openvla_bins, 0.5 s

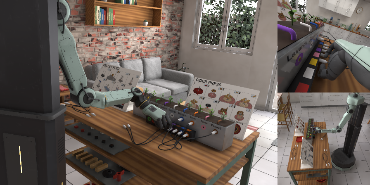R 150 207 1449, 37 88 30, 61 1 -80, 15, tips 22 31 129, 23 79 129, 8 53 82, -14 51 72. Base. Camera 1468, 5 -96 -28

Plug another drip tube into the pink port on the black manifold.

123 115 124 129 126 128 32 128 131 127 128 128 129 127 127 133 128 126 132 128 128 128
